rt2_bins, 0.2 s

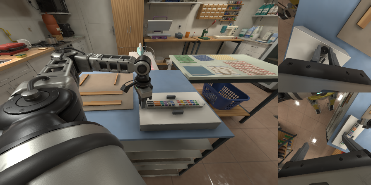R 279 -42 443, 0 0 -100, 0 100 0, 110. L 332 305 78, 0 0 -100, 38 92 1, 24. Base. Head 48 39. Camera 97 64 427, 52 58 -63, 74 -67 0

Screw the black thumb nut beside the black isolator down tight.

0 128 128 128 128 128 128 0 129 129 129 128 128 36 209 128 128 128 128 128
